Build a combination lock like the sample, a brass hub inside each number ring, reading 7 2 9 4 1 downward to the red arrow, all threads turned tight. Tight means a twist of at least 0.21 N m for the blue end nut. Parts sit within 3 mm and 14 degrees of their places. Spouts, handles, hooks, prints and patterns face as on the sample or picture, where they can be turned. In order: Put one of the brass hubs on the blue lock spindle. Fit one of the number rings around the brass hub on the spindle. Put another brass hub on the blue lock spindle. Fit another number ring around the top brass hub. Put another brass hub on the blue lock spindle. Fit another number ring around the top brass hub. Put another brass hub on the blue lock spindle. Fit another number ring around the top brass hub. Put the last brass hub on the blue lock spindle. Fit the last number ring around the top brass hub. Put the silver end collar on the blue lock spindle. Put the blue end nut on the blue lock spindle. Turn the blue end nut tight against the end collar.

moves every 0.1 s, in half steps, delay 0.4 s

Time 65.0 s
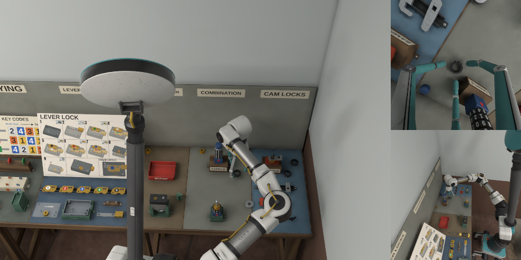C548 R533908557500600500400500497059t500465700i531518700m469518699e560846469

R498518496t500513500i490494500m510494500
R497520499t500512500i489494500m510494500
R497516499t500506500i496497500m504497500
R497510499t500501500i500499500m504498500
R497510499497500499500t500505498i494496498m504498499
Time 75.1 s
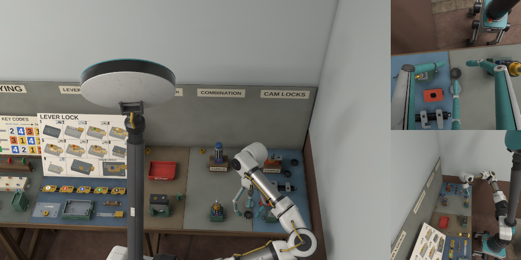C548 R541901499495596473422513561060t500464699i531518699m469518699e577849434

R498524505526440507500e514528464
R498524501532430507500e518532449
R498522496533430504500e518534440
R497518495531438500500
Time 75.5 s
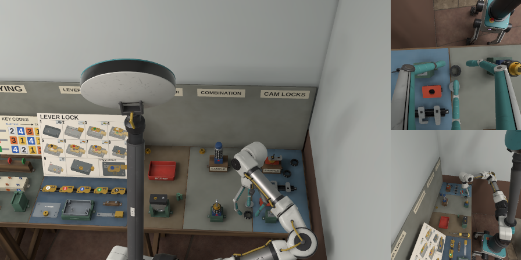C548 R541903501496597477416510553060t500464699i531518699m469518699e577850434

R497512495524450499500
R496504497517468498500
R497500499509484500500
R497498499
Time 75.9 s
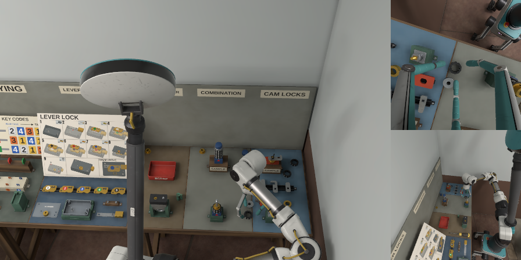C548 R542907502499600493402501520060t500464699i531518699m469518699e580855426

hold
hold
R496504497t500502500i498499500m502498500
R496512497t500505500i496498500m504497500
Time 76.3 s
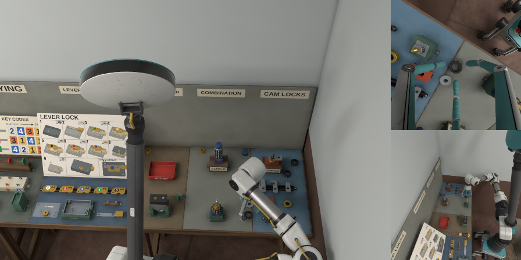C548 R542908502500600500400500506060t500464699i531518699m469518699e581857422

R496520497i496498500
R496522497t500502500i497498500m503498500
R497516499t500506499i491495498m509495498
R499508498t500502500i498499500m502499500
R499502498t500500501i502501501m498501501
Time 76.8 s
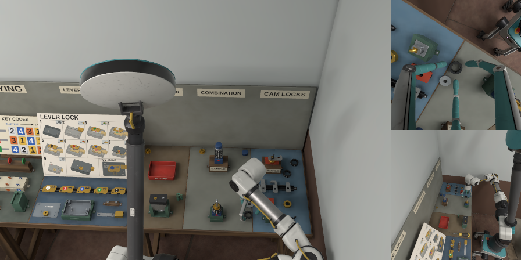C548 R542910502500600500400500506051t500468699i528516699m472516699e581858422

hold
Rt500499500
R497498499
hold
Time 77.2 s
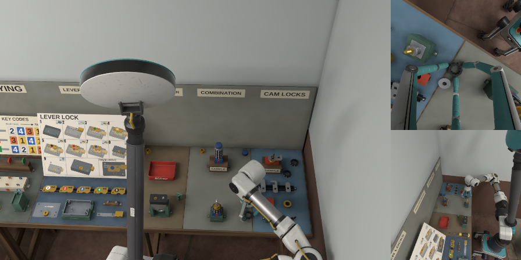C548 R542912502500600500400500506047t500470700i526515700m475514700e581859421

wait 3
R497498499t500505500i495497500m505497500
R497500499
Rt500505500i495497500m505497500
Rt500505500i495497500m505497500
Rt500505500i495497500m505497500
Rt500501500i495497500m501500500
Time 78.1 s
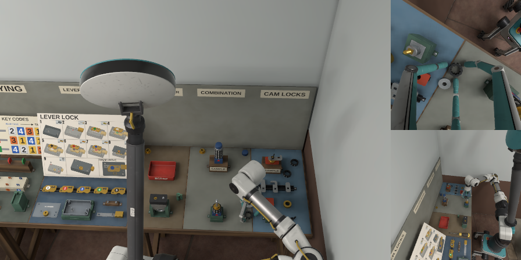C548 R542912502500600500400500506040t500474699i523513700m477513700e581859421

Rt500503499i494497498m505497498
R499496498t500507497i490494496m510494496
R497484499
R495464498t500507498m509495497
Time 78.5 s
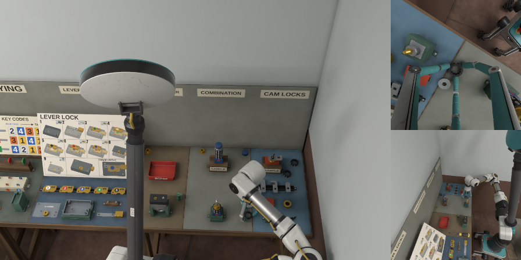C548 R542912502500600500400500506034t500477700i521512700m480511700e581859422

R477432498
R459406498500498500500e488458526
R432388497500496500500e483440537
R413384495500494500500
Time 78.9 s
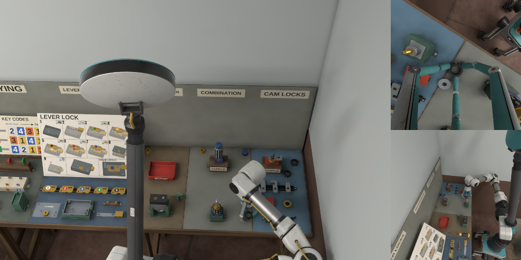C548 R542911502500600500400500506032t500477699i520512699m481511699e581858422

R398384496500492500500
R391390495500492500500
R391400495498492501500
R395412495498492501500e460430551
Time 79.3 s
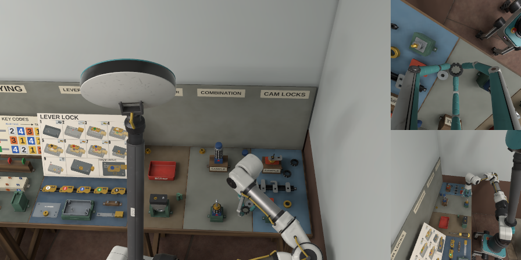C548 R535898502500600500400500505032t500477699i520512699m481511699e579850427

R413438495498492501500
R431464496500492500500
R458492496
R479512497501496502500
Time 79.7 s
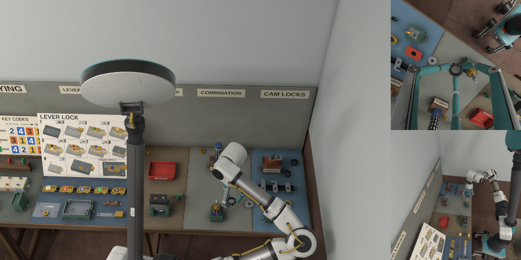C548 R517880502500600500400500500032t500477699i520512699m481511699e573838437

R490516498
hold
hold
hold
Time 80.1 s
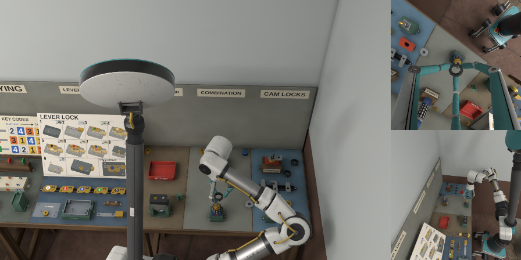C548 R509876502500600500400500497032t500477699i520512699m481511699e569833440

hold
R499504498500498500500
R500512500
R500522500497498499500
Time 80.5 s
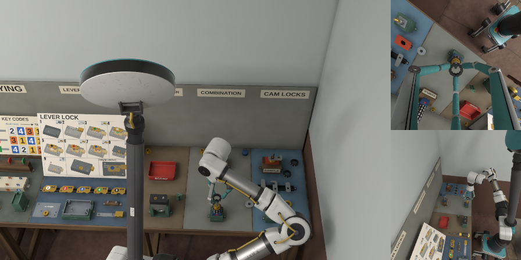C548 R508878502499600500400499496032t500477699i520512699m481511699e570834440

R497530499
R497534499
R496534497
R496534497i492493498
R497532499
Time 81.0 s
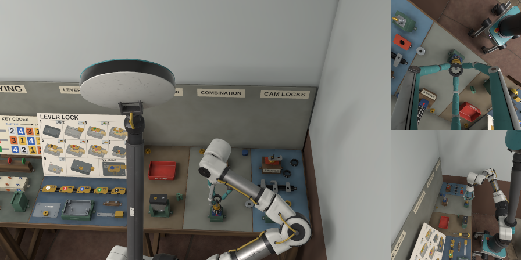C548 R509881502499600499400499495032t500477699i520512699m481511699e570836441

R496524502495500498500
R495516504487500495500i490494497e491496522
R495508507479500494500
R495504507477500493500
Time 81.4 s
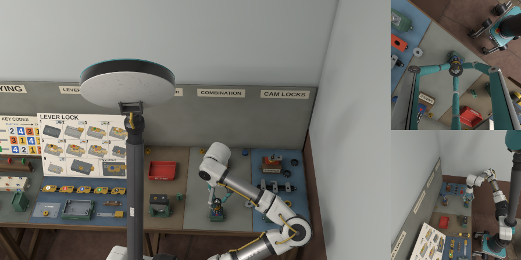C548 R509887502500600499400499495032t500477699i521511700m481511699e571838441

R495500504
Rm507494498
R497498499
hold
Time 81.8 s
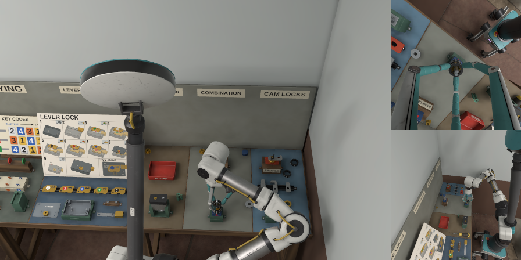C548 R508889502502599489400502495032t500477699i521511700m482511699e569837445

hold
R496498502498500501500
R496500502
R497502504
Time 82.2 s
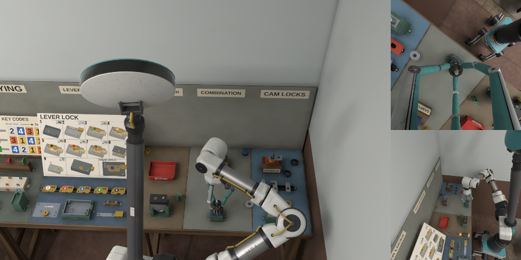C548 R508889502503599486400502495032t500477699i520511700m481510699e568836447

R497502504498500501500
R496502502
R496504500
R496504497
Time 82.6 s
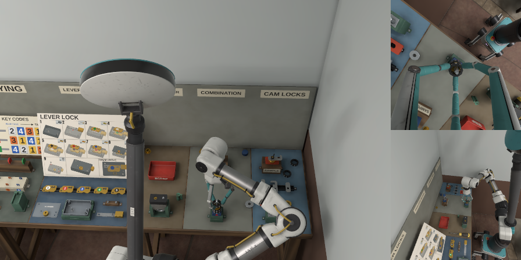C548 R508890503502599485400502495032t500477699i520511700m481510699e568836448

R497502495
R499498494
R500498491
R500500491i492494497m509496497
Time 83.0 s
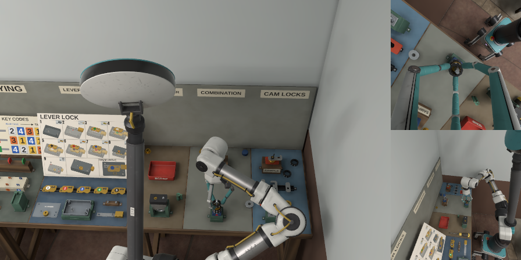C548 R508891503502599485400501495032t500477699i520511700m481510699e568837449

R500500491504500500500
R499500494510500502500
R499500494515500504500
R499502494518500505500
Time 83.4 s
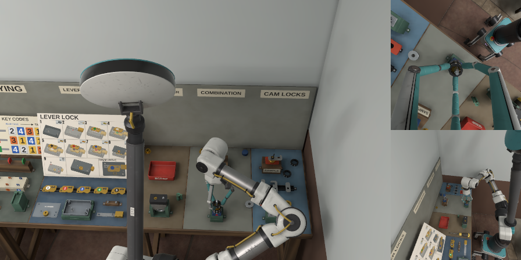C548 R508891502502599485400501495032t500477699i520511699m481510699e568837448

R497506495518500505500
R498508496515500504500
R496508497
hold
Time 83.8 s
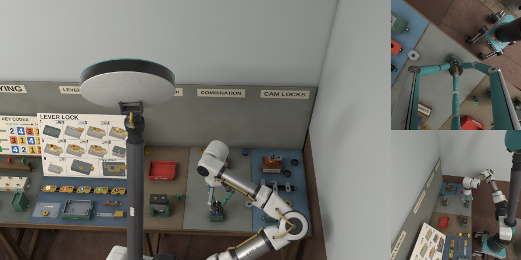C548 R509891502500600491400500495032t500477699i520511699m481511699e570839444

hold
hold
Rt500506499i491494497m508494498
R499498498
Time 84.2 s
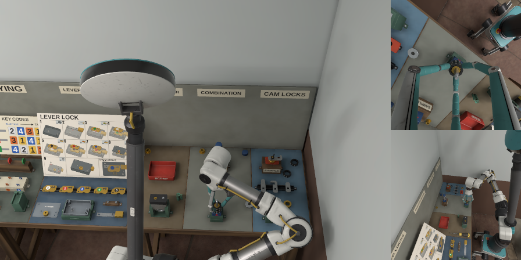C548 R508893502499600498400499495032t500477699i520511699m481511699e572841441

hold
hold
hold
hold
hold
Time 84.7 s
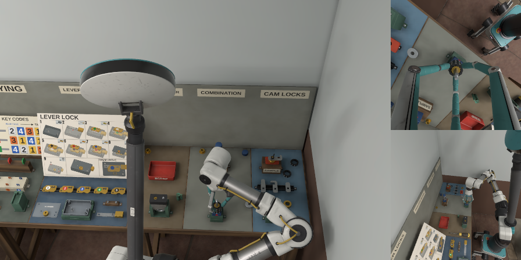C548 R509893502499600498400499495032t500477699i520511699m481510699e572841441

R497498499500502500500t500506499i493496498m506496498
R497498499500504500500t500502499i497498499m502499499
R497496499t500499500i501500500m499500500
R497492499i501500500m499500500
R497480499t500498500i502501500m499501500
R497464499502502499500t500498500i502501500m498501500e495486498
R496438497502506499500t500496500i503502500m497502500e491474495
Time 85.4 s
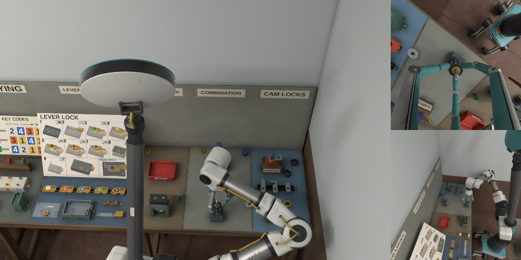C548 R509893502499600498400499496034t500476699i520511699m480510699e572841441

R497418499502514499500t500498500m496503500e487464495
R495414509504528500500t500499500
R493426526507542501500
R489442559510560502500t500499500
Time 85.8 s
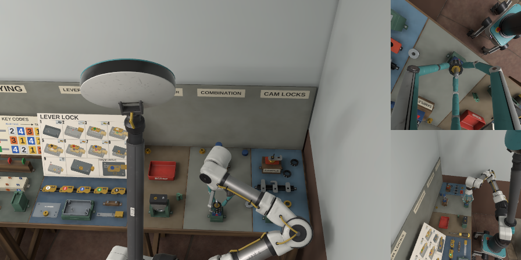C548 R509889502499600498400499498040t500473699i523513699m478512699e572839441

R482456591511574504500
R476466616512584506500e457462554
R474472630513588505500e449458560
R472476636514590506500
